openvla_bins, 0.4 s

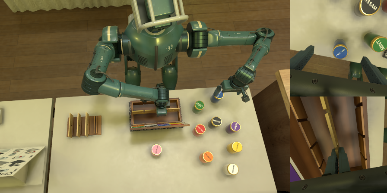R 77 73 1124, 1 36 93, -7 -93 36, 4. L 423 -17 1087, 0 36 93, -100 7 -2, 110. Base. Camera 1929, 0 -36 -93

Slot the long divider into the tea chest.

128 136 148 128 128 128 0 128 128 128 128 128 128 255 128 128 128
